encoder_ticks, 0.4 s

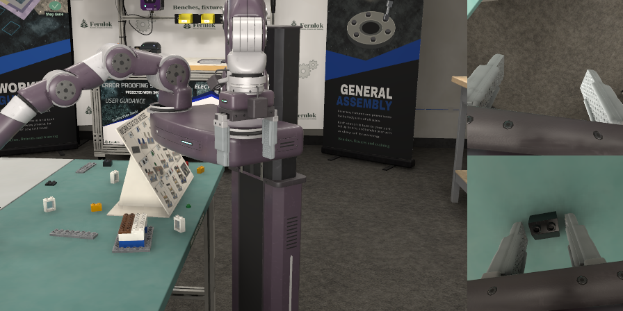R joints 4 76 25 31 0 48 -137, 589 -225 780, 0 0 -100, -73 -69 0, 48. L joints 56 -7 25 118 0 44 33, 220 418 1089, 0 0 -100, -100 2 0, 94. Torso joints 760. Base. Camera 840 1291 1360, -54 -80 -25, -83 56 0
2093,2910,2329,2404,2047,2595,486,48,2681,1968,2329,3387,2050,2551,2423,94,760,0,0,2048

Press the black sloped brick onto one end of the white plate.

2092,2912,2329,2403,2046,2592,486,48,2681,1968,2330,3386,2050,2551,2424,94,760,0,0,2048
